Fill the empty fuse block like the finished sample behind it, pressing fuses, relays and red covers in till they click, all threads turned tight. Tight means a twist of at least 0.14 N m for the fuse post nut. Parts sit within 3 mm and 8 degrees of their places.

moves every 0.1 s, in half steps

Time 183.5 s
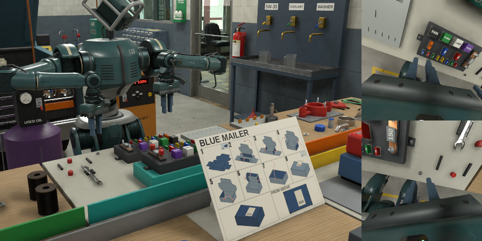C516 R418618605500600500449499414025e350559579 L488605637500600499426500432020e545561688

R506580507500484500500 L594494563502510500500
R503558503500488500500 L594496563502510500500
R500530502500492498500 L594498563500510500500
R500510500 L594502563500510500500
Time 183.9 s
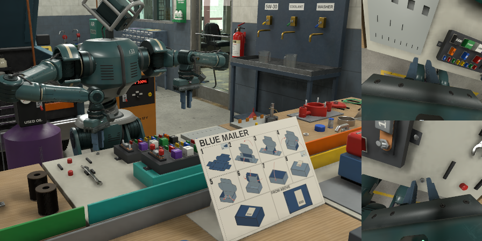C516 R419634607500600500459500409025e352565578 L511604652499600500421499439020e550561715

R500500500500500500500 L592504561502510500500
L589506560502508498500
L576512548502506498500
L555514535500506500500
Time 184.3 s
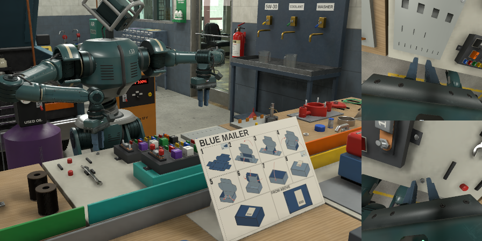C516 R419634607500600500459500409025e352565578 L530605665500600500417500444020e547559737

L529510518500504500500
hold
L500500500
hold
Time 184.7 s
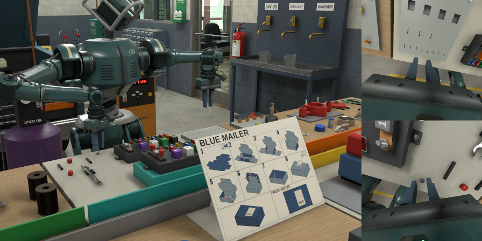C516 R419634607500600500459500409025e352565578 L533607667500600500416500445020e546559740

R500500500500502500500
R500502498500512500500
R498506498500524500500
R498508498500528500500
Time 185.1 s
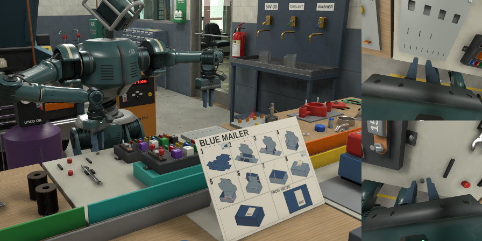C516 R419635607500600500449500414025e352566578 L533606667500600500416500445020e546559740

R498508498500526500500
R500514500500516500500
R500522500
R500522500
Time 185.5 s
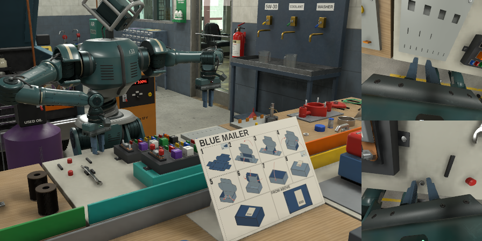C516 R419638606500600500441499420025e352568579 L533606667500600500416500445020e546559740

R500516500
hold
hold
R500500500500502500482
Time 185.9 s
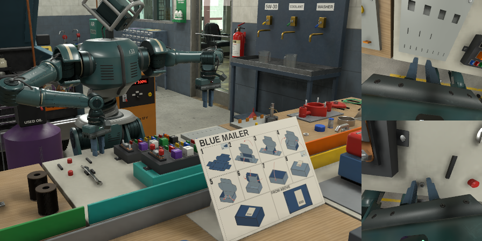C516 R419640606500600500441499419025e352569579 L533606667500600500416500445020e546559740

hold
hold
hold
hold
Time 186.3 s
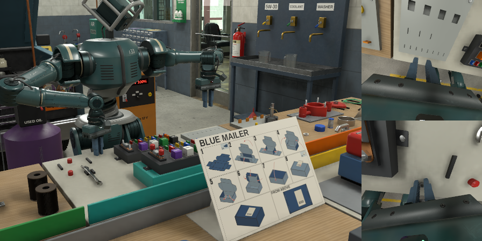C516 R419640606500600500440499420012e352569579 L533606667500600500416500445020e546559740

hold
R500476500
R502452500500498500500e497472497
R509436496500496500500
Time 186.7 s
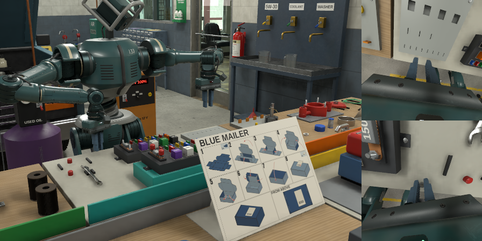C516 R419633606500600500441500419012e351566579 L533606667500600500416500445020e546559740

R523434493500492500500
R547438483500486500500
R568446475500482500500
R581460470500482500500
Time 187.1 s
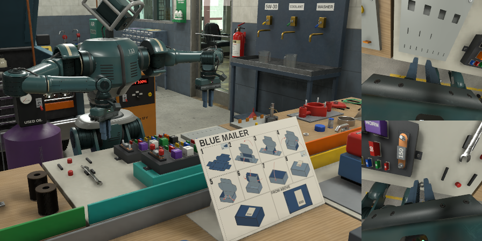C516 R430620602500600500450500414012e359560576 L533606667500600500416500445020e546559740

R589474466500482500500
R590488463500482500500
R589498466500482500500
R570510474500484498500e561496499
